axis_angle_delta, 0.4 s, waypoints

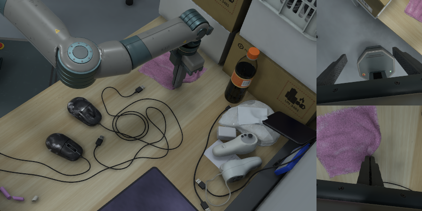R 674 -360 18, 0 1 -100, 53 -85 -1, 2. L 521 28 267, 0 0 -100, 0 -100 0, 128. Camera 459 -1186 1055, 12 57 -81, 99 -3 13

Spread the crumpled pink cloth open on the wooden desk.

right position: 0.6 -1.1 -0.4; rotation: -0.87 -0.49 0.00 4.2; gripper: 1.3
left position: 0.0 0.0 0.0; rotation: -0.68 -0.69 -0.25 0.1
